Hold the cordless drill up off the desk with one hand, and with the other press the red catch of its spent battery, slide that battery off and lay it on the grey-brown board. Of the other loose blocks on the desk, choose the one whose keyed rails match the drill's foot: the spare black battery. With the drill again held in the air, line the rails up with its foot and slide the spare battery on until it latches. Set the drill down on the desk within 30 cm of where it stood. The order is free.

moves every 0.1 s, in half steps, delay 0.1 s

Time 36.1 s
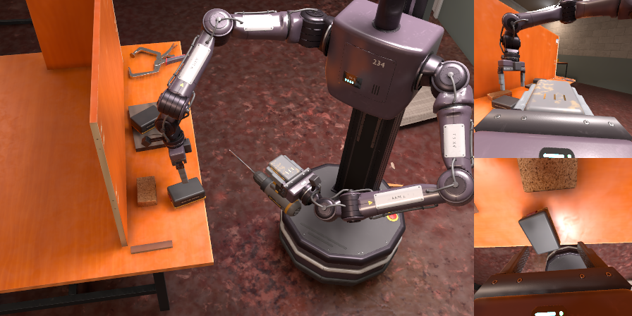C547 R460826535513599499475505597094e488726595 L533802526434488574574500567062e652770476

R508500469505468512500
R506498479502478509500
R505496489501488504500
hold
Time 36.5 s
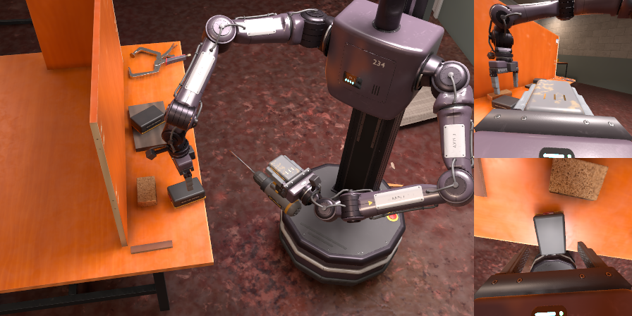C547 R461827530507600503457500590094e490726588 L533802526434488574574500567062e651770476

hold
R503498503
hold
R504510501
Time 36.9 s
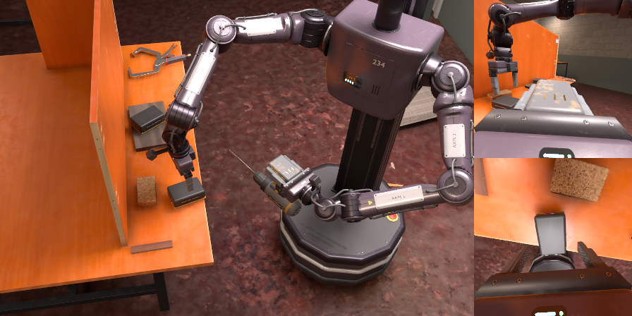C547 R461827530507600503457500590094e490726588 L533802526434488574574500567062e651770476

R507530498
R507548498
R507560498e506550479
R504562499499500502500
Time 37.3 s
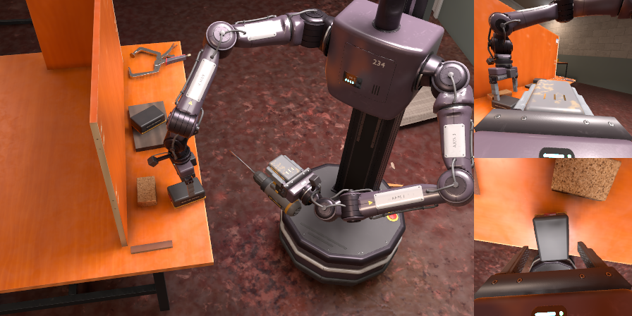C547 R462837529507600503457500590094e490732585 L533802526433488574574500567062e652770476

R504556501
R504540499
R504526501
R501512502
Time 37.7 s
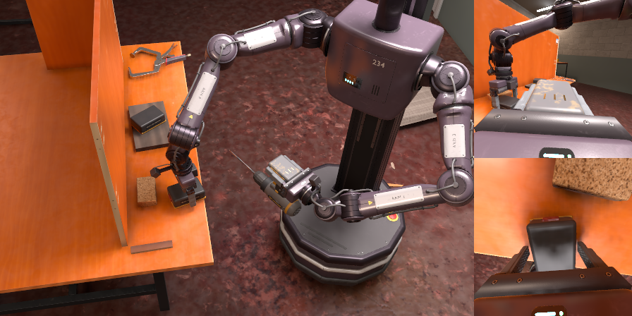C547 R462847529507600503457500590094e491739583 L533802526434488574574500567062e652770476

hold
R504498501
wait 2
R502496501500500500460
R502496501500500500460
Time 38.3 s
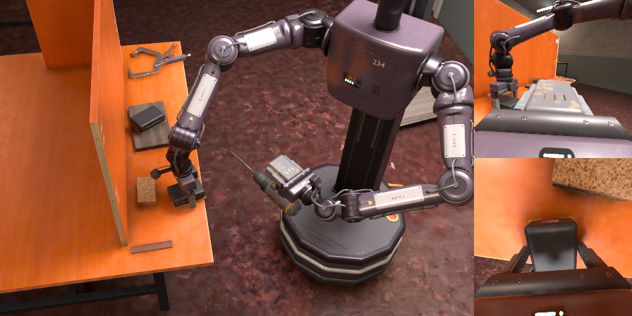C547 R462848529507600503457500590094e492739582 L533802526434488574574500567062e652770476

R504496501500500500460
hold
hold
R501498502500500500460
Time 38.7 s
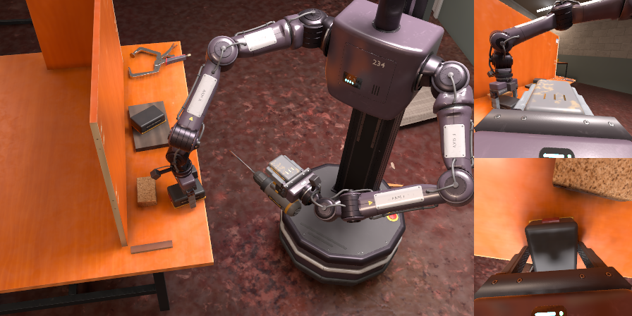C547 R462848529507600503457500590079e492739582 L533802526434488574574500567062e652770476

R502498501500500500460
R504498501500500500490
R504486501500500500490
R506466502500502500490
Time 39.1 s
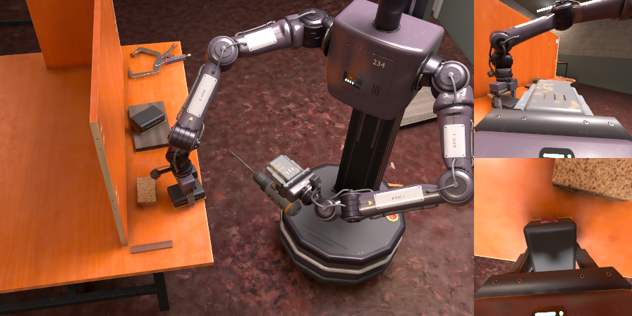C547 R462848529507600503457500590074e491739582 L533802526433488574574500567062e652770476

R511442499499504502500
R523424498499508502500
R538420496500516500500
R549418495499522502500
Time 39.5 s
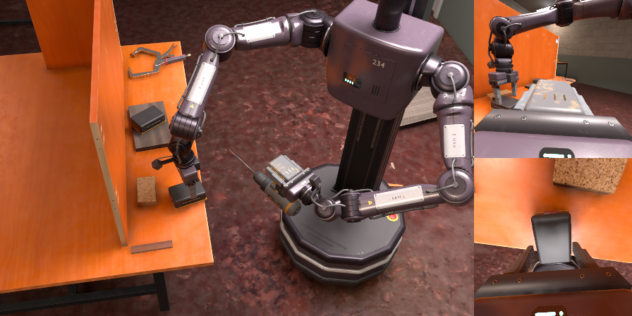C547 R466833529506600502464500593075e489731589 L533802526434488574574500567062e652770476

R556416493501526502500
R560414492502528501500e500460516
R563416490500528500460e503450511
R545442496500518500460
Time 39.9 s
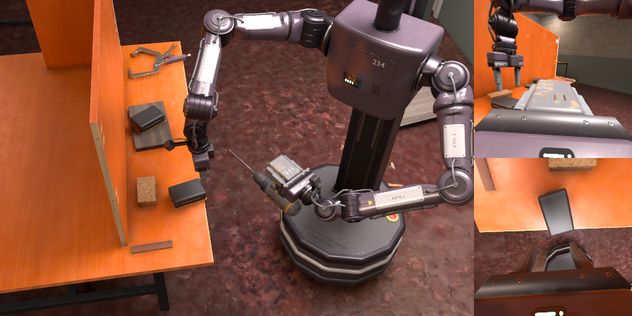C547 R479814527505600501484500599064e489722596 L533802526434488574574500567062e652770476

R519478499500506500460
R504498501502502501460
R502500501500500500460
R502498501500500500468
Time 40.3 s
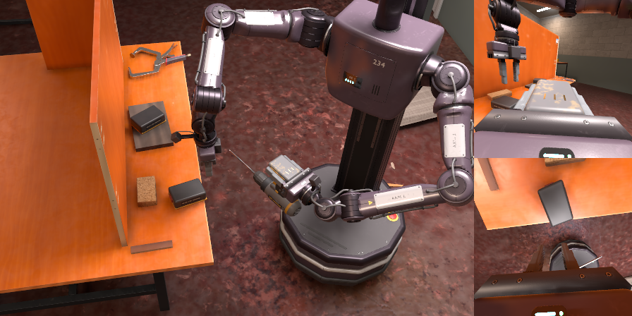C547 R481812526505600501487500599018e489720596 L533802526434488574574500567062e651770476

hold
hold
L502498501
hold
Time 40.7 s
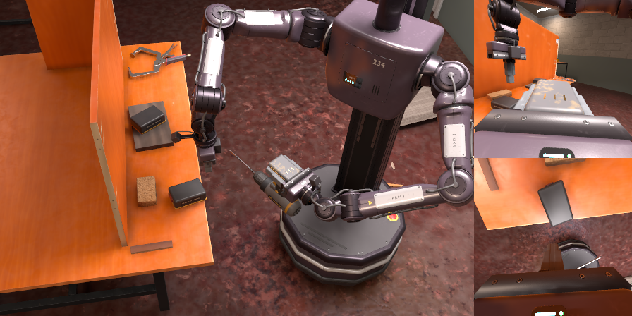C547 R481812526505600501487500599000e489720596 L533802526433488574574500567062e651770476

hold
hold
hold
R487510503500494500540
R468524504500486500540
